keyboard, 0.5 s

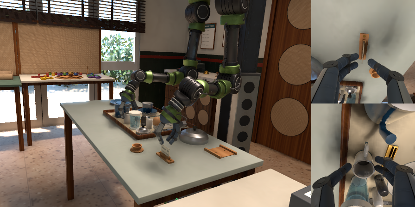R -143 393 1360, 0 100 0, 70 0 72, 54, tips 0 -36 145, 12 35 147, -12 35 147. L 60 365 926, -10 98 18, -86 0 -51, 21, tips 0 19 146, 12 -18 147, -12 -19 147. Base. Camera 448, 1 23 97, 100 -5 0

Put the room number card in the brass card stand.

R> a2 r48 s1 q6 j1 x1 thumb 0 2 0 index 0 -2 0 middle 0 -2 0 L> a1 f29 w2 i1 x1
